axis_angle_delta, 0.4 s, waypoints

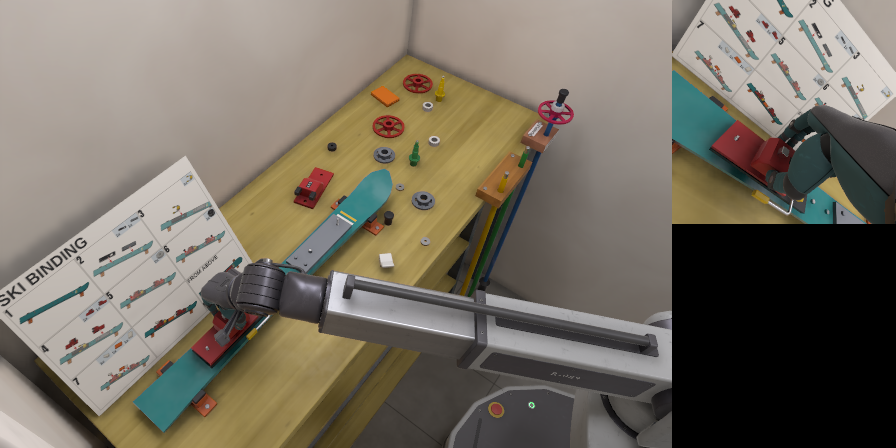R 823 126 97, -1 -3 -100, 95 -30 0, 37, tips 15 18 122, 24 71 123, 7 71 123, -8 29 64, -17 31 56. Base. Camera 456 515 1019, 21 -58 -79, -94 -35 0

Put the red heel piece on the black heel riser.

position: 0.0 0.0 -0.7; gripper: 2.3; thumb: 0.1 2.6 -0.8; index: -0.1 -1.3 -0.3; middle: -0.1 -1.3 -0.4; ring: 0.0 0.0 -0.1; little: 0.1 0.0 0.1
base: 0.0 0.0 0.0
